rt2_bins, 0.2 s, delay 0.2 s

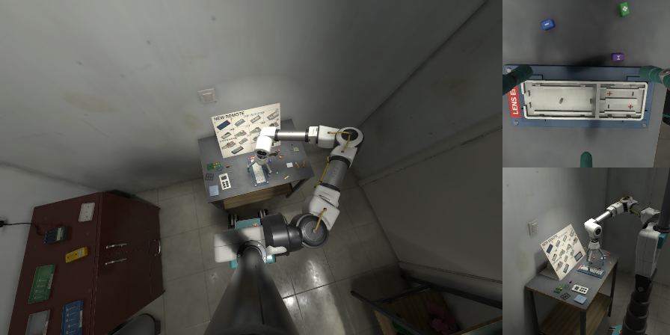R 421 -121 61, 0 1 -100, -92 38 0, 136, tips 0 -75 202, 64 37 202, -64 37 202. Base. Camera 48 -15 1071, 36 -5 -93, -14 -99 0

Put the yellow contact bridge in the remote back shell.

0 128 128 128 128 128 128 0 128 128 128 128 128 128 128 128 128 128 128 128
